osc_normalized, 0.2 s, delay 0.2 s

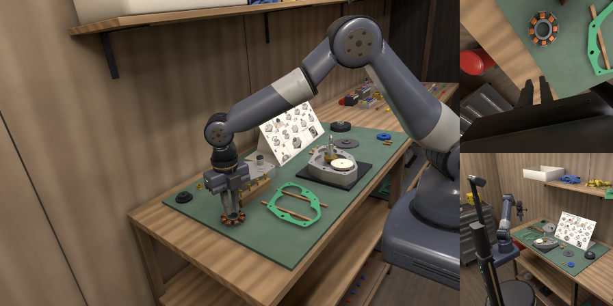R 488 337 127, 0 0 -100, -29 -96 0, 16. Base. Camera -6 798 581, 66 -64 -40, -73 -67 -13

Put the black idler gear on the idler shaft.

[0.000, -0.003, 0.001, 0.000, 0.000, 0.000, 0.72, 0.000, 0.057, -0.003]
